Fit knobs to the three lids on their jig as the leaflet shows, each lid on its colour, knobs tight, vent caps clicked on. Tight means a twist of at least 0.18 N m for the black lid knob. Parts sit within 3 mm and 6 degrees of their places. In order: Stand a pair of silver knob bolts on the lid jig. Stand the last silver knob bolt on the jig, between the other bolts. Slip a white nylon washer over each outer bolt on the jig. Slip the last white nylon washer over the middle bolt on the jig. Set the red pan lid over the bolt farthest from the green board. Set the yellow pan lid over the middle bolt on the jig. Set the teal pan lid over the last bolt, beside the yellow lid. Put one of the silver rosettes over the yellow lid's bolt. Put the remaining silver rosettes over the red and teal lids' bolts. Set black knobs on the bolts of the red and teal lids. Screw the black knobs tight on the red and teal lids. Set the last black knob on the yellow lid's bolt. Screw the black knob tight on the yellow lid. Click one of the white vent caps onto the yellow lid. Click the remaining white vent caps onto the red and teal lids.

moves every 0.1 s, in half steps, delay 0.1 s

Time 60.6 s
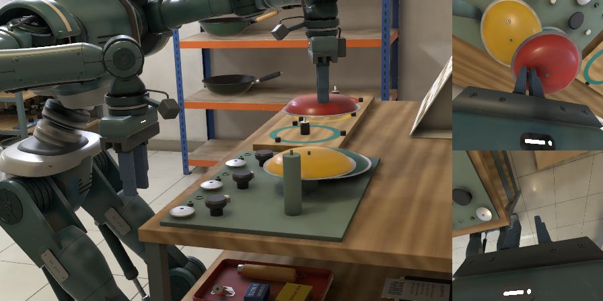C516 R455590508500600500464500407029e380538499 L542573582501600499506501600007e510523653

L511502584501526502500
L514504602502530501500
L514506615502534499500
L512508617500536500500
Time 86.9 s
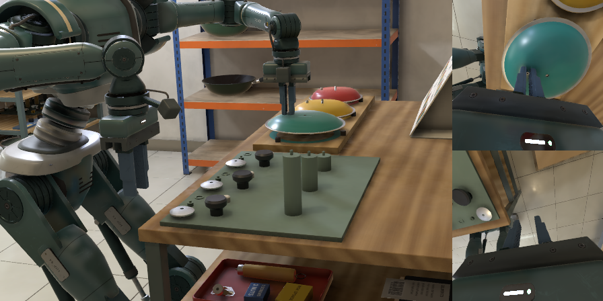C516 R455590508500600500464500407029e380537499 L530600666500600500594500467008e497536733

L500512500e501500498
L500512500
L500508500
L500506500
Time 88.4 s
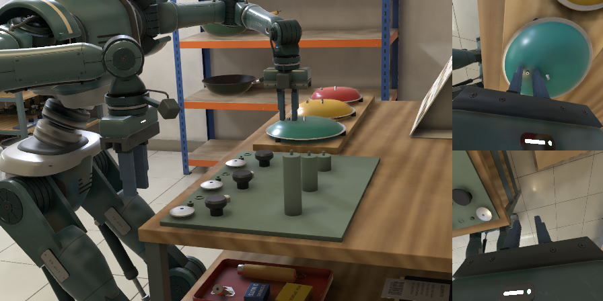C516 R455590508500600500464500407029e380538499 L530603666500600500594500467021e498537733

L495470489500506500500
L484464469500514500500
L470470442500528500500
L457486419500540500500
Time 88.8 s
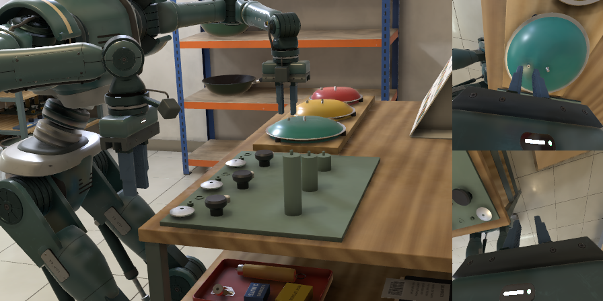C516 R455590508500600500464500407029e380538499 L528597662500600500592500460021e500535729

L449498400500550500538e548494431
L445506393500552500500e551492414
L444508390500554500500e550496402
L442508390500554500500
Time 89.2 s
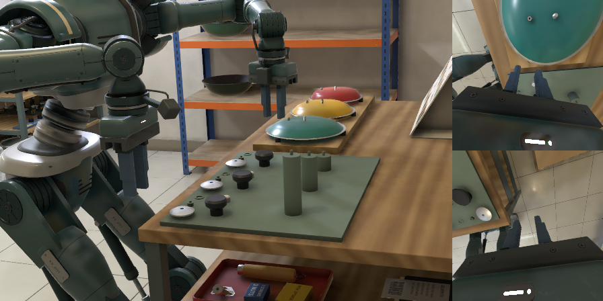C516 R455590508500600500464500407029e380538499 L517596640500600500571500430039e511534711

L442510392500554500500
L444510391498554501500
L446508391498554501500
L444508390500554500500
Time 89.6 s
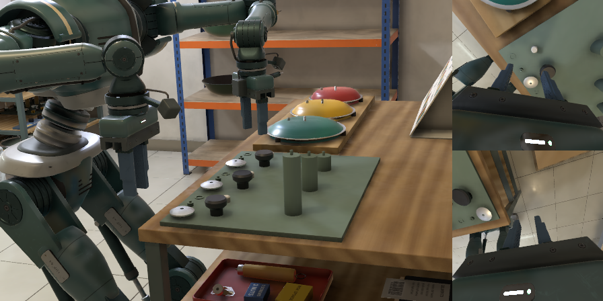C516 R455590508500600500464500407029e380538499 L504598617500600500538500407059e517536687

L444510390500554500500
L444510391498554501500
L446512395498552501500
L447514401498550501500
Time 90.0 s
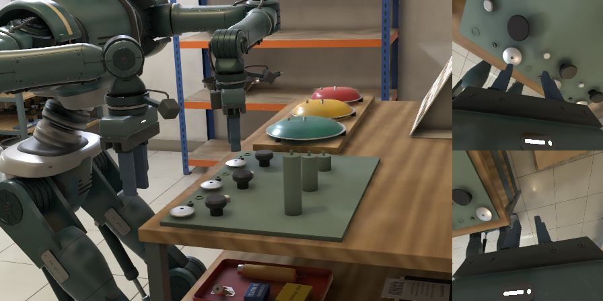C516 R455590508500600500464500407029e380538499 L492600593500600501498501400059e514538661

L456514415498542501500
L467514433498532501500
L478516454499522498500
L488514474499514498500
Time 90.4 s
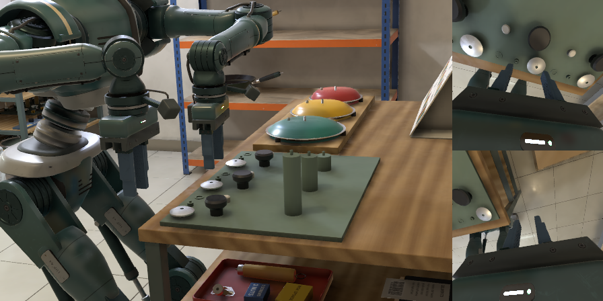C516 R455590508500600500464500407029e380538499 L483604576500600500470500405059e508540645

L494510487
L499504496498502501500
hold
hold
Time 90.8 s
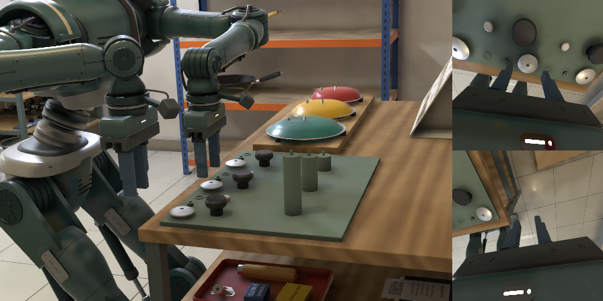C516 R455590508500600500464500407029e380538499 L482605574500600500465500406059e507541644

hold
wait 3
L502506499
L504514499
L504524499
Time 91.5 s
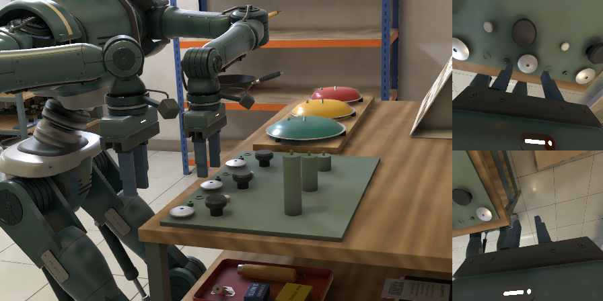C516 R455590508500600500464500407029e380538499 L482606574500600500466500406059e507542644

L504528499
L502526499
L502520499
L500512500
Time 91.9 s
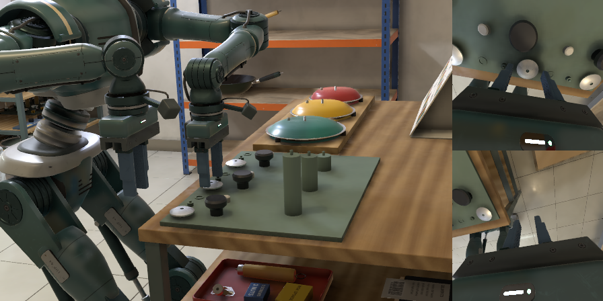C516 R455590508500600500464500407029e380538499 L483611574500600500465500406059e507544644

L500506500
hold
hold
L500500500500500500480
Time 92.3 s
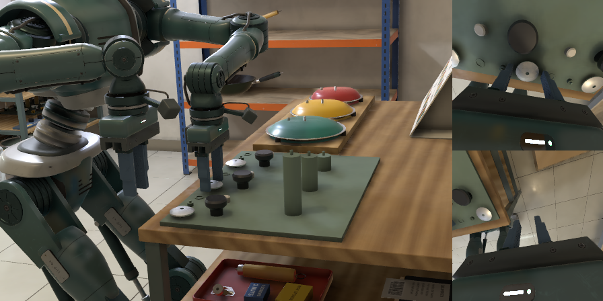C516 R455590508500600500464500407029e380538499 L483613574500600500465500406059e507545644

hold
hold
hold
hold
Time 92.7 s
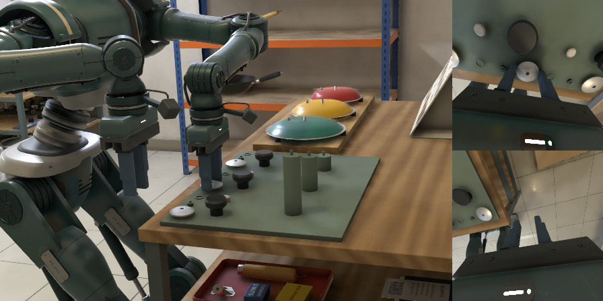C516 R455590508500600500464500407029e380538499 L483613574500600500465500406045e507545644

L500500500500500500492
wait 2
L501488502
L502474506
L510456518500498500500
L521446534500496500500
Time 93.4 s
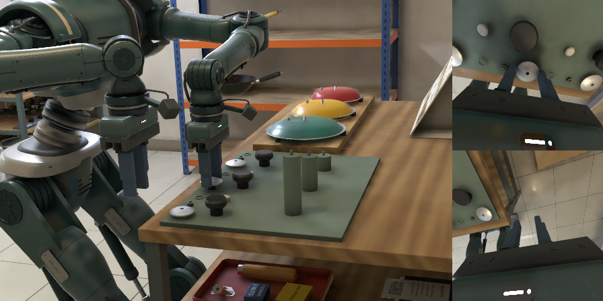C516 R455590508500600500464500407029e380538499 L483609575500600500465500406045e508542646

L535448561500494500500
L548456582500492500500
L557466600502492501500
L561476607502490501500
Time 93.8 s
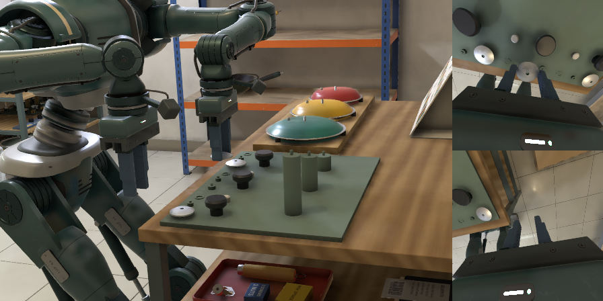C516 R455590508500600500464500407029e380538499 L492598589500600499470499405045e515536663

L562488609500490500500e515482621
L563492611500490500500
L563496611502490501500
L564498610502490501500
